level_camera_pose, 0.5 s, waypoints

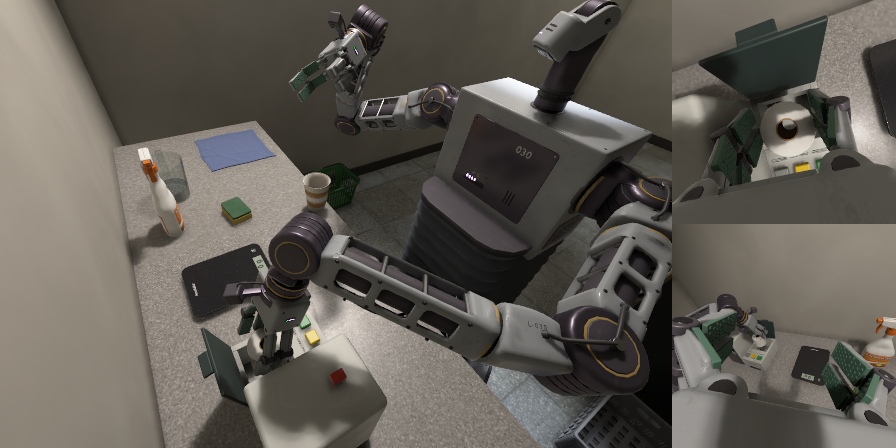R -34 244 670, -51 34 -79, -66 43 61, 112. L -102 536 249, -32 93 -19, -52 0 86, 69. Camera 708, 4 69 72, 100 -6 0
R492561417449534421434543561112 L474634312468593481448500586069

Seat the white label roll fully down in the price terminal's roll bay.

L474643312468593481448500586059
